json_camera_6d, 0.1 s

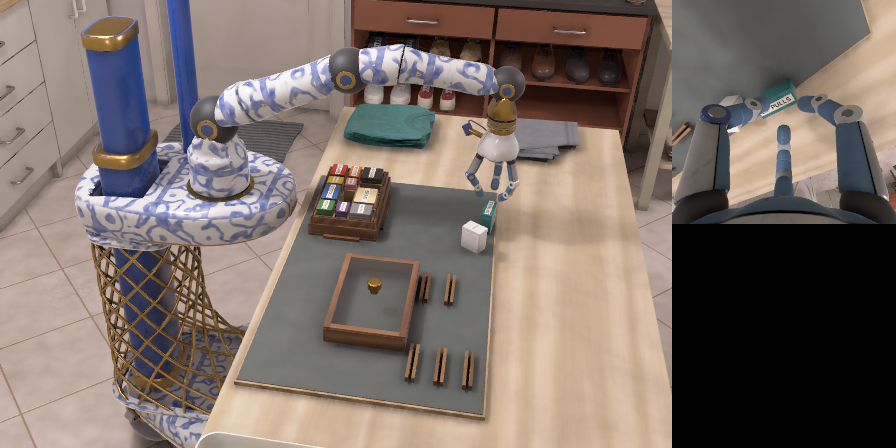R 346 -75 1809, -1 83 55, 99 -8 15, 37, tips 0 -27 147, 23 13 146, -23 13 146. Base. Camera 1038, 0 -83 -55
{"arm": {"position": [0.346, -0.075, 1.809], "rotation": [-0.167, -0.544, 0.822, 0.986, -0.083, 0.145], "gripper": 0.037, "thumb": [0.000, -0.027, 0.147], "index": [0.023, 0.013, 0.146], "middle": [-0.023, 0.013, 0.146]}, "base": [0.000, 0.000, 0.000]}

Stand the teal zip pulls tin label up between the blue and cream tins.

{"arm": {"position": [0.347, -0.067, 1.814], "rotation": [-0.167, -0.541, 0.824, 0.986, -0.088, 0.142], "gripper": 0.037, "thumb": [0.000, -0.026, 0.146], "index": [0.023, 0.013, 0.146], "middle": [-0.023, 0.013, 0.146]}, "base": [0.000, 0.000, 0.000]}
